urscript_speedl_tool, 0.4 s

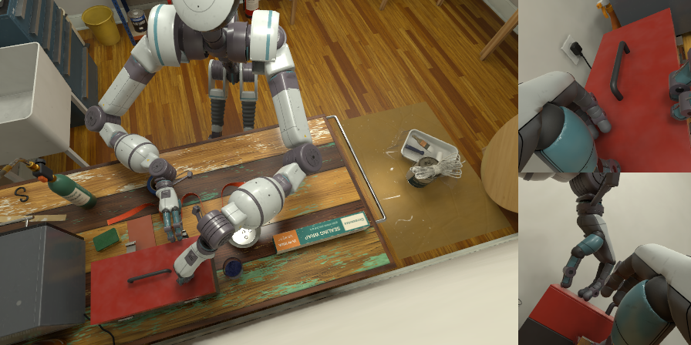R -293 1012 258, 21 56 -80, 15 -83 -54, 71, tips 21 12 153, 30 103 155, 6 103 154. L -217 994 139, -1 100 0, 70 0 71, 40, tips 21 -28 153, 30 -88 155, 6 -89 154. Base. Camera 1192, 0 90 44, 100 0 0

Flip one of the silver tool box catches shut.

speedl(in_tool([0.000, 0.011, 0.009, 0.00, 0.00, 0.00]), a=5) # right
rq_move(107) # right
set_thumb([0.000, 0.000, 0.000]) # right
set_index([0.000, 0.000, 0.000]) # right
set_middle([0.000, 0.000, 0.000]) # right
speedl(in_tool([0.000, 0.000, 0.000, 0.00, 0.00, 0.00]), a=5) # left
rq_move(164) # left
set_thumb([0.000, 0.000, 0.000]) # left
set_index([0.000, 0.000, 0.000]) # left
set_middle([0.000, 0.000, 0.000]) # left
set_base([0.000, 0.000, 0.000])
